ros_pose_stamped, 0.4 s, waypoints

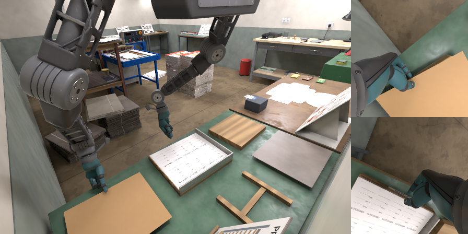R 195 25 881, -82 5 -57, 56 -13 -82, 4, tips 15 33 124, 15 61 126, 6 44 75, -10 40 66. L 122 423 852, -82 6 -57, -57 -3 82, 5, tips 15 -32 124, 16 -61 125, 6 -44 74, -10 -40 66. Base. Camera -438 484 1465, 67 -53 -51, -64 -77 -4
right_pose: {position: {x: 0.1946, y: 0.0248, z: 0.8807}, orientation: {x: -0.673, y: -0.574, z: 0.337, w: 0.322}}
right_gripper: {position: 0.0043}
right_thumb: {thumb_x: 0.0152, thumb_y: 0.0328, thumb_z: 0.1244}
right_index: {index_x: 0.0155, index_y: 0.0605, index_z: 0.1255}
right_middle: {middle_x: 0.0064, middle_y: 0.0437, middle_z: 0.0746}
right_ring: {ring_x: -0.0097, ring_y: 0.0402, ring_z: 0.0658}
left_pose: {position: {x: 0.1215, y: 0.4232, z: 0.8524}, orientation: {x: 0.627, y: -0.625, z: -0.351, w: 0.305}}
left_gripper: {position: 0.0050}
left_thumb: {thumb_x: 0.0150, thumb_y: -0.0323, thumb_z: 0.1244}
left_index: {index_x: 0.0159, index_y: -0.0610, index_z: 0.1254}
left_middle: {middle_x: 0.0061, middle_y: -0.0436, middle_z: 0.0741}
left_ring: {ring_x: -0.0100, ring_y: -0.0404, ring_z: 0.0660}
base: {forward: 0.0000, left: 0.0000, turn_left: 0.000}

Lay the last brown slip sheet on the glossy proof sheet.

right_pose: {position: {x: 0.1915, y: -0.0203, z: 0.9062}, orientation: {x: -0.673, y: -0.574, z: 0.337, w: 0.322}}
right_gripper: {position: 0.0327}
right_thumb: {thumb_x: 0.0151, thumb_y: 0.0138, thumb_z: 0.1244}
right_index: {index_x: 0.0155, index_y: 0.0796, index_z: 0.1255}
right_middle: {middle_x: 0.0062, middle_y: 0.0438, middle_z: 0.0736}
right_ring: {ring_x: -0.0097, ring_y: 0.0404, ring_z: 0.0652}
left_pose: {position: {x: 0.1195, y: 0.4233, z: 0.8523}, orientation: {x: 0.627, y: -0.625, z: -0.351, w: 0.305}}
left_gripper: {position: 0.0000}
left_thumb: {thumb_x: 0.0150, thumb_y: -0.0413, thumb_z: 0.1245}
left_index: {index_x: 0.0169, index_y: -0.0526, index_z: 0.1256}
left_middle: {middle_x: 0.0058, middle_y: -0.0436, middle_z: 0.0746}
left_ring: {ring_x: -0.0103, ring_y: -0.0404, ring_z: 0.0659}
